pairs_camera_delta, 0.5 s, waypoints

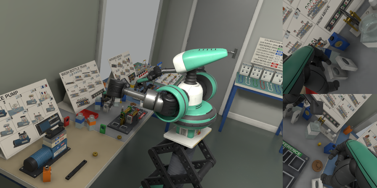R -15 -18 1818, -16 89 43, -92 -29 25, 25, tips 15 19 124, 15 74 125, 6 43 74, -10 40 66, -21 40 59. L -252 76 1700, -28 94 20, 87 33 -37, 28, tips 15 -17 124, 15 -76 125, 6 -43 74, -10 -40 66, -22 -39 60. Base. Camera 882, 17 -89 -42

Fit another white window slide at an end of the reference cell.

R: position x=+0 y=+0 z=+0 grip=+1 thumb thumb_x=+0 thumb_y=+0 thumb_z=+0 index index_x=+0 index_y=+0 index_z=+0 middle middle_x=+0 middle_y=+0 middle_z=+0 ring ring_x=+0 ring_y=+0 ring_z=+0 little little_x=-1 little_y=+0 little_z=-1 | L: position x=-1 y=+2 z=+1 rotation rx=+0.1 ry=+0.0 rz=+0.0 grip=-11 thumb thumb_x=+0 thumb_y=-6 thumb_z=+0 index index_x=+0 index_y=+10 index_z=+0 middle middle_x=+0 middle_y=+0 middle_z=+0 ring ring_x=+0 ring_y=+0 ring_z=+0 little little_x=+0 little_y=+1 little_z=-1 | base forward=+0 left=+0 turn_left=+0.0
